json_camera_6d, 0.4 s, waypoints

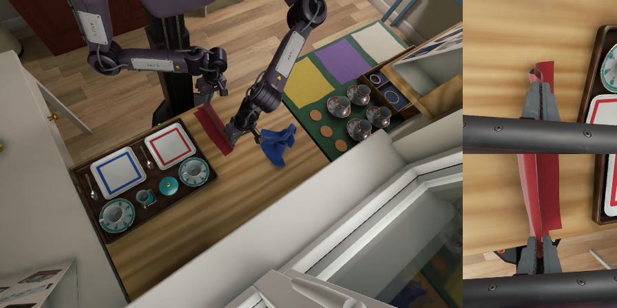R -103 -230 931, -26 42 87, -81 39 -44, 8. L 8 -55 880, -25 42 87, -82 39 -43, 2. Base. Camera 886, 12 -35 -93
{"right": {"position": [-0.103, -0.230, 0.931], "rotation": [0.521, 0.819, -0.241, -0.812, 0.388, -0.436], "gripper": 0.008}, "left": {"position": [0.008, -0.055, 0.880], "rotation": [0.519, 0.818, -0.247, -0.816, 0.388, -0.428], "gripper": 0.002}, "base": [0.000, 0.000, 0.000]}

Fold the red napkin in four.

{"right": {"position": [-0.083, -0.236, 0.960], "rotation": [0.521, 0.819, -0.242, -0.788, 0.352, -0.505], "gripper": 0.000}, "left": {"position": [0.029, -0.061, 0.908], "rotation": [0.519, 0.819, -0.244, -0.789, 0.349, -0.506], "gripper": 0.000}, "base": [0.000, 0.000, 0.000]}
